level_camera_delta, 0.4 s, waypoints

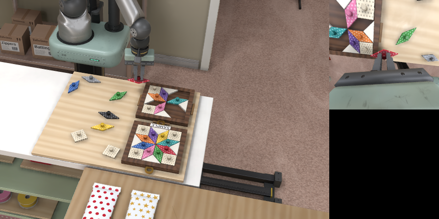R -24 1173 1442, 0 100 0, -100 0 -4, 13. Camera 1265, 5 68 73, 100 -7 0

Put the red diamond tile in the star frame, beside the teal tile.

R613499423500542500487
